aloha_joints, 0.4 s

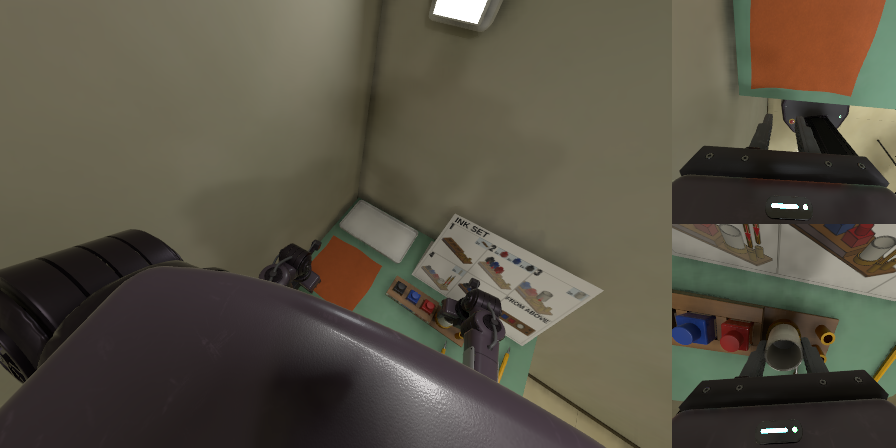R joints -7 0 7 81 -3 -74 -7, 391 -268 56, -1 0 -100, 6 -100 0, 47. L joints -35 1 -2 116 -3 -81 -6, 270 214 141, 0 0 -100, -20 -98 0, 32. Torso joints 944. Base. Camera 115 29 880, 47 22 -85, 42 -91 0
[-0.603, 0.025, -0.029, 2.016, -0.053, -1.413, -0.108, 0.29, -0.123, 0.004, 0.122, 1.411, -0.060, -1.296, -0.121, 0.43, 0.944, 0.000, 0.000, 0.000]

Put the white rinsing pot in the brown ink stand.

[-0.604, 0.025, -0.029, 2.016, -0.053, -1.413, -0.108, 0.29, -0.113, 0.007, 0.119, 1.378, -0.058, -1.272, -0.120, 0.32, 0.944, 0.000, 0.000, 0.000]
